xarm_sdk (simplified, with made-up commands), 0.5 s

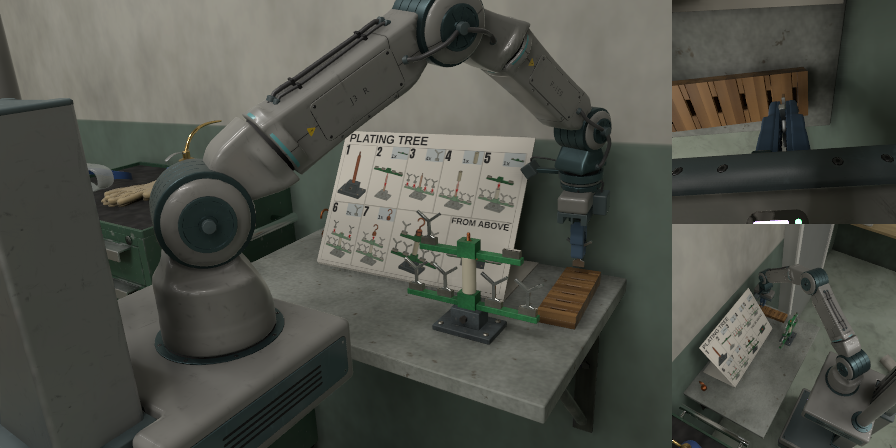R 649 -277 74, 10 1 -99, 99 6 10, 4. Base. Camera -352 -545 477, 73 60 -32, 61 -79 -8
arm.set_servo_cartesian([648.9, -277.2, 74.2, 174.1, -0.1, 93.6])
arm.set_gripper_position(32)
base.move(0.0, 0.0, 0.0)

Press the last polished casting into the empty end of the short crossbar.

arm.set_servo_cartesian([520.9, -257.7, 150.7, 177.9, -0.2, 91.7])
arm.set_gripper_position(1)
